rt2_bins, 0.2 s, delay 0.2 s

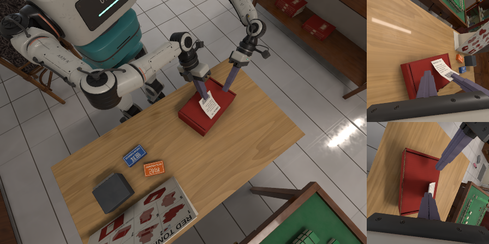R 534 37 925, 50 -4 -86, 86 -7 50, 0. L 588 138 901, 5 -65 -76, -15 -76 63, 0. Base. Camera 669 -306 1600, -20 27 -94, 82 58 -1

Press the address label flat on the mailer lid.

0 123 128 113 128 128 128 255 123 105 118 128 128 128 255 128 128 128
